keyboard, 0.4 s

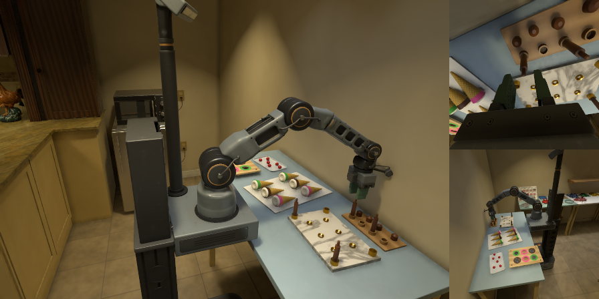R 533 537 893, 0 100 0, 15 0 -99, 34. Base. Camera 1522, 0 37 93, 100 -1 0

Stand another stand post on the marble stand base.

> d1 f30 w1 l1
